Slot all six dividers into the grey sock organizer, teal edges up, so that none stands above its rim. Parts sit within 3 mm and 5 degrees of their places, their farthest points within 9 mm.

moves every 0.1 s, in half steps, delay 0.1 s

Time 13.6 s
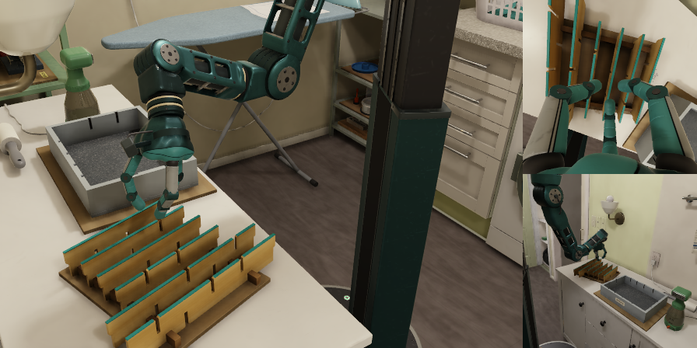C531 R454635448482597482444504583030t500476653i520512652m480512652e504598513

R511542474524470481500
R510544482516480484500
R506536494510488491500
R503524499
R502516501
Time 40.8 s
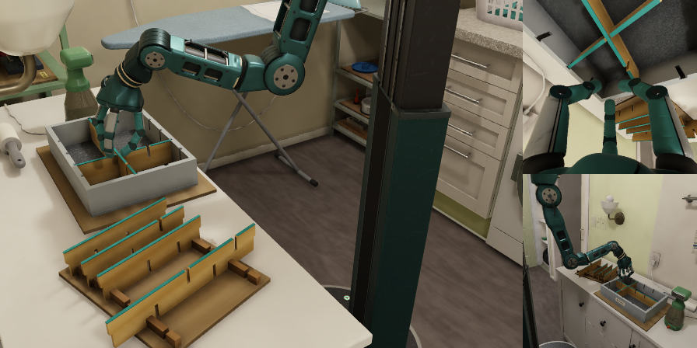C531 R422641508471593477582512444030t500476653i520512653m480512652e516605531

R550502390492508512500
R550502390489506501500
R550504390488506492500
R550506392490506486500
R548512396491504482500
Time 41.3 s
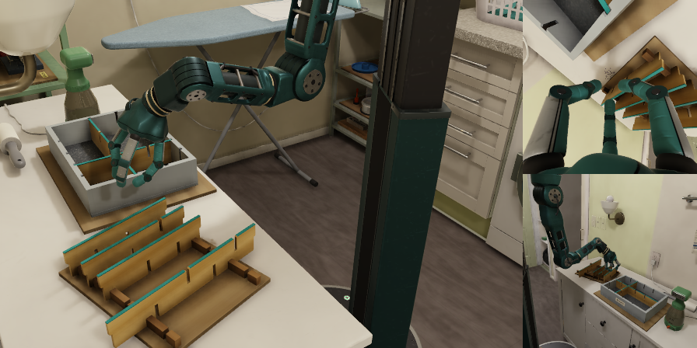C531 R436641478465589472577511437030t500476653i520512653m480512652e518605524

R543522413493504485500
R533532433496504488500
R519532464
R506526487
R503516499499498497500
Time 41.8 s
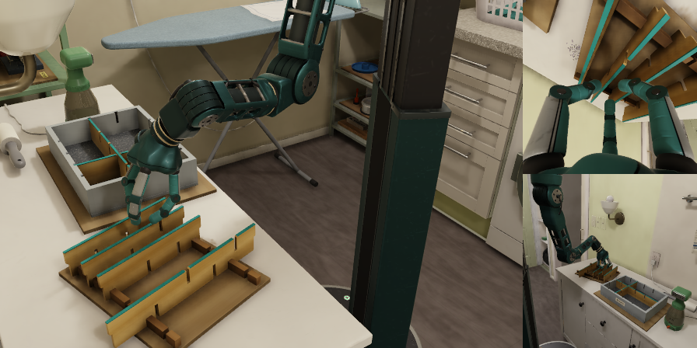C531 R445648460472591470575501434030t500476653i520512653m480512652e515603516

hold
hold
hold
R500512500t500505500i495497500m504498500
R499524502
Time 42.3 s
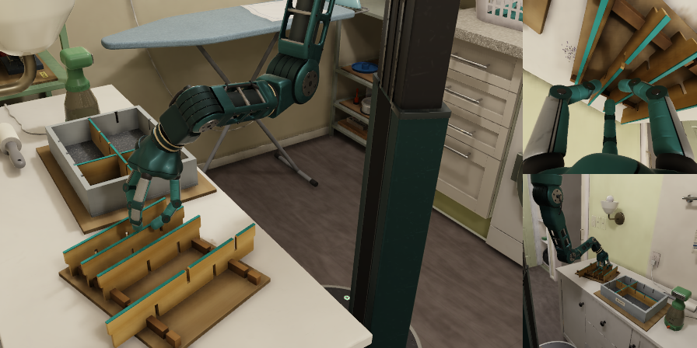C531 R445650459474591469576500435030t500476653i520512653m480512652e515603516

R499530502t500505500i495497500m504498500
R500528500t500505500i495497500m504498500
R500522500t500505500i495497500m504498500
R500514500t500505500i495497500m504498500
R500506500t500505500i495497499m504498500
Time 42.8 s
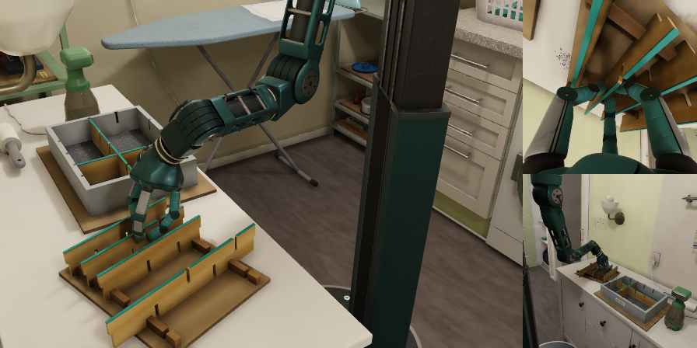C531 R445657460474591469576500435014t500485653i513507653m486508652e516603517

R500502500t500505500i495497499m504498500
Rt500500499i499500499m504498500
Rm505497500
Rt500500499m505497500
Rm505497500
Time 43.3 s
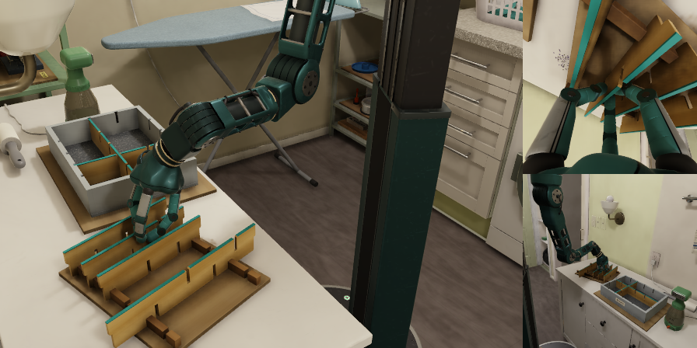C531 R445657460474591469576500435008t500486653i510506653m490506653e516603517

Rt500511495i488493493m512493492
Rt500522488i476486483m523486481
Rt500529481i469482474m530482471
Ri473484476m528483473
R500498500t500528481i471483475m528483474
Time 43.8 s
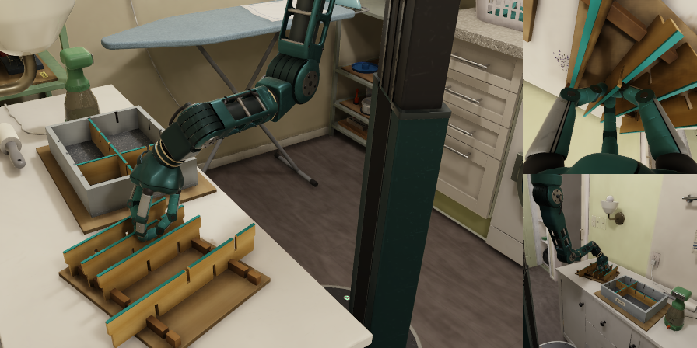C531 R445658460474591469576500435000t500488652i506503650m495503651e516603517

R500486500t500527482m529483472
R500472500
R499456502
R497440508499502502500
R490426530501506504500
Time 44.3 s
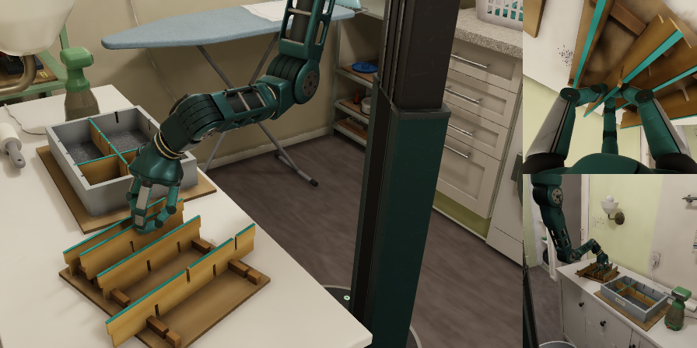C531 R445650460473591469576500435000t500488652i506503650m495503651e516603517

R481422557501508509500
R470432583502510511500
R461450601502512511500
R456468610504512512500
R455480612504512512500
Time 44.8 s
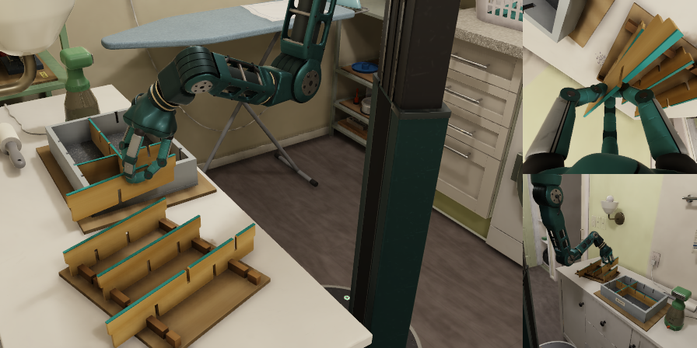C531 R437633480463589473569507428000t500488652i506503650m495503651e518605525

R455486612505512510500
R455490612504512508500
R455496613503512503500
R455498613502512501500
R455498613499510497500
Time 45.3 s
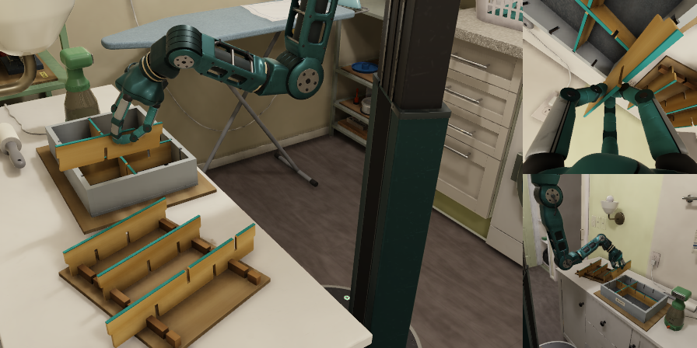C531 R426630508455587480561513422000t500488652i506503650m495503651e519606531

R457498614496510494500
R458500617493508489500
R458502617492506487500
R459504615490506486500
R462508610488506485500
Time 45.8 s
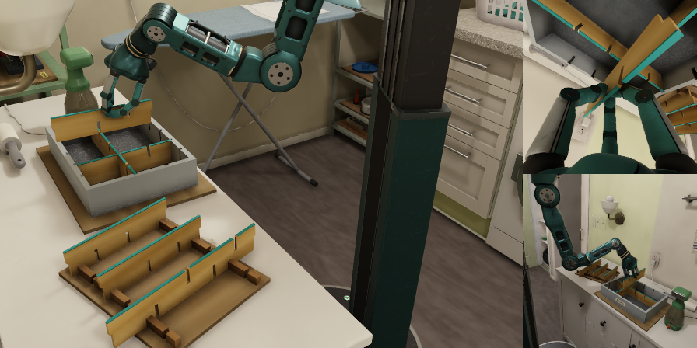C531 R413630543462590478555503417000t500488652i506503650m495503651e504602540

R469516589488504485500
R479524562491502489500
R490524535496502494500
R497522514
R499516502
